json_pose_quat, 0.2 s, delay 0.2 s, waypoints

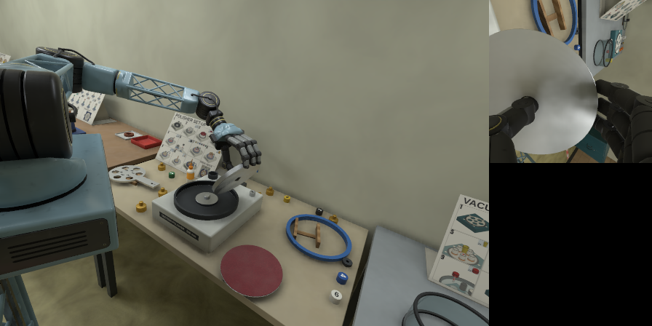R 597 180 269, 22 -77 -59, 15 -58 80, 81, tips 0 -57 176, 30 43 178, 0 47 178, -30 43 178. Base. Camera 162 -456 630, 52 75 -41, 85 -51 13
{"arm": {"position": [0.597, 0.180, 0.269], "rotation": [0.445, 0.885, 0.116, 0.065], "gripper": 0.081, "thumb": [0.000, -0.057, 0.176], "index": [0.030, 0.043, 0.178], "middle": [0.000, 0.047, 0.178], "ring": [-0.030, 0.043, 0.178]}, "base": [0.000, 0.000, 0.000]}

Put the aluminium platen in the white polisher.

{"arm": {"position": [0.546, 0.252, 0.269], "rotation": [0.426, 0.893, 0.131, 0.064], "gripper": 0.066, "thumb": [0.000, -0.030, 0.173], "index": [0.030, 0.033, 0.176], "middle": [0.000, 0.036, 0.176], "ring": [-0.030, 0.033, 0.176]}}
